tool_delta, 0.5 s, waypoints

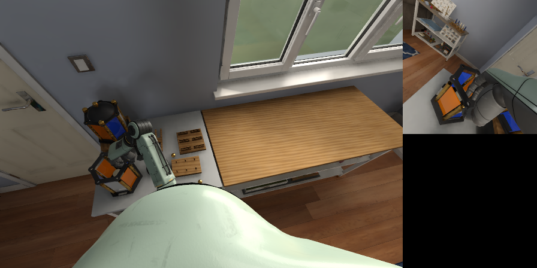R -362 730 341, -4 100 2, -98 -4 -18, 27, tips 19 36 148, 30 82 150, 8 82 150, -14 52 67. Base. Camera 1667, 0 82 57, 100 0 0

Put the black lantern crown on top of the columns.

R501499513500500500485t503521493i499488497m499488496r500500500
